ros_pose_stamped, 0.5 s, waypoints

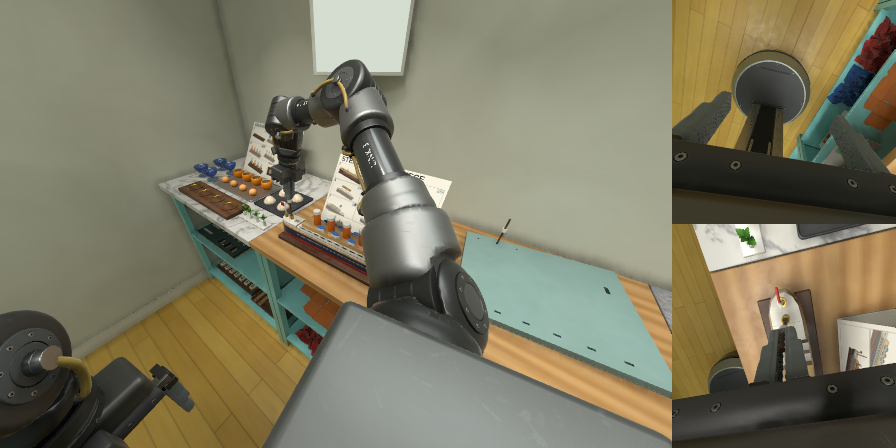R 558 -631 176, 16 -3 -99, -15 -99 0, 5. L 316 -20 189, 0 0 -100, 0 -100 0, 110. Base. Head -63 35. Camera 90 -78 552, 37 -73 -58, -89 -45 0
right_pose: {position: {x: 0.5584, y: -0.6312, z: 0.1757}, orientation: {x: 0.994, y: -0.075, z: 0.079, w: 0.007}}
right_gripper: {position: 0.0050}
left_pose: {position: {x: 0.3164, y: -0.0199, z: 0.1892}, orientation: {x: -1.000, y: 0.000, z: 0.000, w: 0.000}}
left_gripper: {position: 0.1100}
base: {forward: 0.0000, left: 0.0000, turn_left: 0.000}
head: {pan: -1.099, tilt: 0.619}

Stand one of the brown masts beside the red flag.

right_pose: {position: {x: 0.5587, y: -0.6318, z: 0.1749}, orientation: {x: 0.994, y: -0.071, z: 0.079, w: 0.006}}
right_gripper: {position: 0.0270}
left_pose: {position: {x: 0.3165, y: -0.0202, z: 0.1892}, orientation: {x: -1.000, y: 0.000, z: 0.000, w: 0.000}}
base: {forward: -0.0001, left: 0.0000, turn_left: 0.000}
